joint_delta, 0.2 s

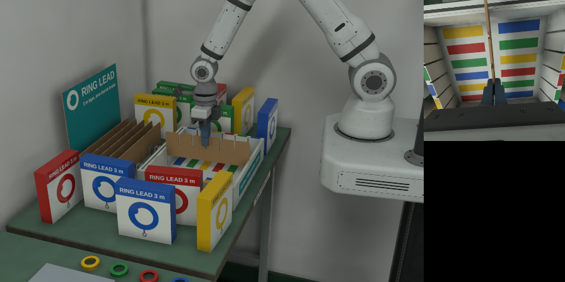R joints -3 34 119 0 27 9, 510 22 112, -2 0 -100, -12 -99 0, 2. Torso joints 579. Base. Camera 192 1380 772, 19 -88 -43, -98 -22 1

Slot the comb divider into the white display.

R499532503502458499498
